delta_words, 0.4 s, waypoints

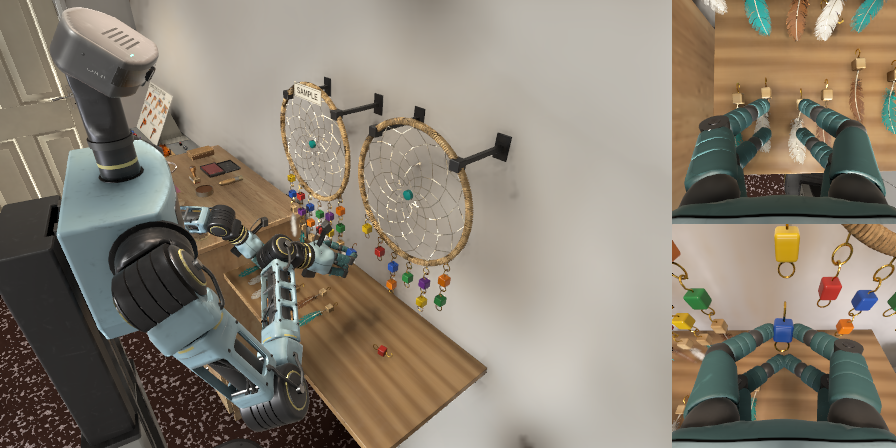R 24 640 831, 71 48 53, 60 0 -80, 13, tips 19 -15 129, 19 14 129, -19 5 125, -19 -5 125. L -217 776 1008, 43 84 32, 57 2 -82, 29, tips 19 23 131, 19 -23 131, -19 -22 131, -19 22 131. Base. Camera 874, 0 54 84, 100 1 0

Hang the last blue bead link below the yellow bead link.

R right 11 up 12 away 4 tipaway 2 tipright 3 close 13t500524488i500465477m500476483r500524484 L right 0 tipaway 0 open 1t500500501i500500500m500500500r500500500 B500500500
